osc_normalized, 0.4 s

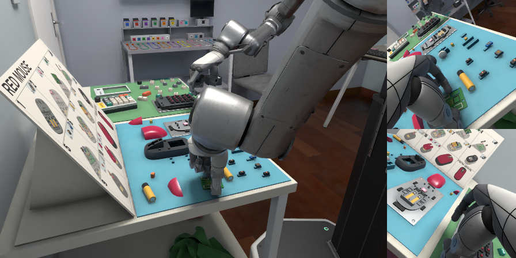R 476 -173 58, 11 12 -99, 85 50 16, 21, tips 15 25 122, 17 77 124, 7 47 81, -11 43 72. L 461 238 5, -4 -4 -100, -22 98 -3, 18, tips 16 -27 122, 18 -75 123, 7 -47 75, -11 -44 67. Base. Camera 495 720 363, 1 -90 -44, -100 -1 0

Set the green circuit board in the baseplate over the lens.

[0.000, 0.000, 0.000, 0.000, 0.000, 0.000, 0.61, 0.000, 0.000, 0.000, 0.000, 0.000, 0.000, 0.000, 0.000, 0.000, 0.000, 0.000, 0.000, 0.012, -0.035, 0.054, -0.001, 0.001, 0.007, 0.93, 0.000, 0.000, 0.000, 0.000, 0.000, 0.000, 0.000, -0.004, -0.020, 0.000, -0.007, -0.017, 0.000, 0.000, 0.000]
